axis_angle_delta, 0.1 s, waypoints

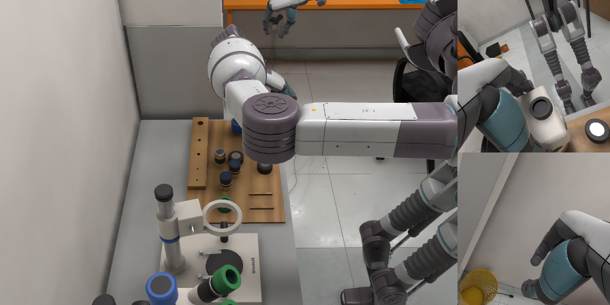R 440 -600 1054, 18 -3 -98, 97 -17 18, 15, tips 22 33 154, 23 83 155, 9 55 93. L 488 -206 1001, -1 14 -99, 100 8 0, 93, tips 24 -2 154, 34 -116 154, 9 -116 154. Base. Camera 618 868 1893, 0 -71 -70, -100 1 0

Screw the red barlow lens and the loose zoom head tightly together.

right position: 0.1 0.0 -0.2; rotation: 0.87 0.44 0.22 0.1; gripper: 1.5; thumb: 0.0 0.0 0.0; index: 0.0 0.0 0.0; middle: 0.0 0.0 0.0
left position: 0.0 0.0 -0.5; rotation: 0.02 -0.04 -1.00 26.0; gripper: 7.8; thumb: -0.1 -4.2 -0.3; index: -0.2 2.1 0.1; middle: -0.1 2.1 -0.2
base: 0.0 0.0 0.0
